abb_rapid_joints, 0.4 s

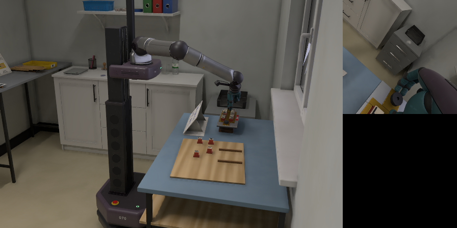R joints 37 87 58 62 -29 62 -98, 612 3 80, 1 0 -100, -13 99 0, 35, tips 15 22 125, 24 72 125, 7 72 125, -10 40 66, -22 39 60. Torso joints 845. Base. Camera 738 -2013 750, -22 91 -34, 97 24 1
MoveAbsJ [36.9,86.6,58.2,61.5,-29.1,62.3,-98.0], vmax, fine, tool0;
g_MoveTo 34.6;
Set_thumb [14.9,22.1,124.6];
Set_index [23.9,71.7,125.3];
Set_middle [6.6,71.7,125.5];
Set_ring [-9.9,40.1,66.4];
Set_little [-21.5,38.9,59.8];
Set_torso [845.4];
Set_base [0.0,0.0,0.0];

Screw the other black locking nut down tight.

MoveAbsJ [15.5,92.0,55.2,32.9,-41.2,101.1,-148.1], vmax, fine, tool0;
g_MoveTo 34.5;
Set_thumb [14.8,22.2,124.6];
Set_index [23.4,72.4,125.4];
Set_middle [5.9,72.3,125.3];
Set_little [-21.3,38.8,59.9];
Set_base [0.0,-0.1,0.0];
